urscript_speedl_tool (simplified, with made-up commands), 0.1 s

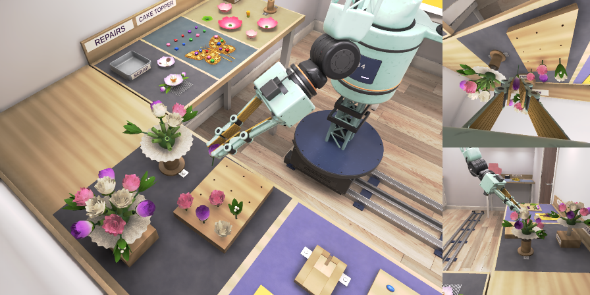R -11 612 510, -76 59 -27, 39 9 -92, 18. Camera 778, -1 77 64, 100 1 0

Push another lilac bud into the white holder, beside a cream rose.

speedl(in_tool([-0.047, -0.030, -0.066, 0.25, -0.61, -0.28]), a=5)
rq_move(235)
